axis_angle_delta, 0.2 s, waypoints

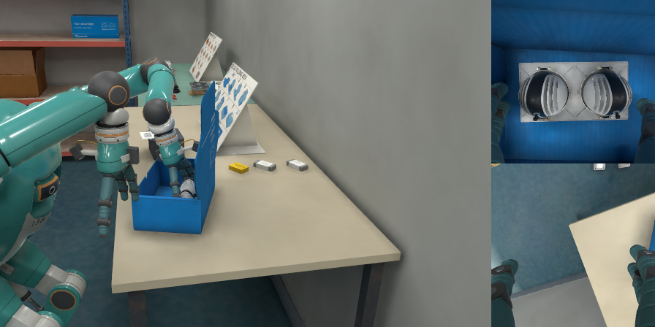R 461 -340 168, 0 -2 -100, 3 100 -2, 126, tips 0 -75 145, 12 74 147, -12 74 147. L 531 21 42, 30 -2 -95, -4 -100 1, 126, tips 0 83 141, 12 -81 142, -12 -82 142. Base. Camera 725 -1102 591, -2 93 -38, 100 4 3

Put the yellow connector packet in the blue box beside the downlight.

right position: -0.1 0.0 0.0; rotation: 0.51 -0.15 0.85 0.6; thumb: 0.0 0.1 0.0; index: 0.0 0.0 -0.1; middle: 0.0 0.0 -0.1
left position: -1.0 -0.3 5.9; rotation: -0.67 0.27 -0.69 0.7; thumb: 0.0 0.0 0.0; index: 0.0 0.0 0.0; middle: 0.0 -0.1 -0.1
base: 0.0 0.0 0.0
